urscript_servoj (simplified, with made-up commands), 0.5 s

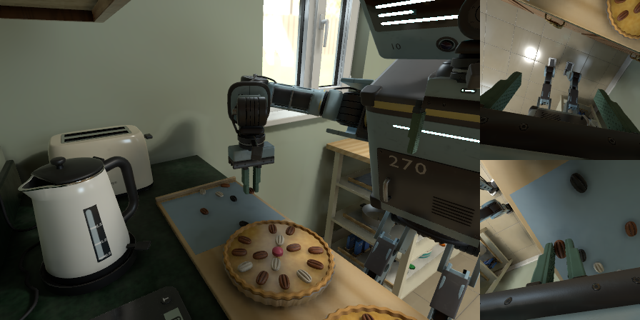R joints 133 61 -104 115 98 -88 -17, 448 -302 72, 0 -1 -100, 94 -34 0, 17. L joints 145 28 -81 115 -56 99 -88, 339 82 250, 0 0 -100, 0 -100 0, 110. Torso joints 420. Base. Camera 874 185 413, -58 -73 -37, -78 63 -1
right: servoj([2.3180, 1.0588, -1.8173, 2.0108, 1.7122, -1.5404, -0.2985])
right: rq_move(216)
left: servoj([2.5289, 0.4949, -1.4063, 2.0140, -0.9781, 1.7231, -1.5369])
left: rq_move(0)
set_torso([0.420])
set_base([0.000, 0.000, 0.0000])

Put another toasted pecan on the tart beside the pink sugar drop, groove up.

right: servoj([2.2847, 0.7209, -1.7786, 1.8244, 1.7624, -1.5089, -0.3973])
right: rq_move(255)
left: servoj([2.5333, 0.4951, -1.4029, 2.0121, -0.9752, 1.7258, -1.5367])
set_torso([0.419])
set_base([0.000, 0.000, -0.0001])
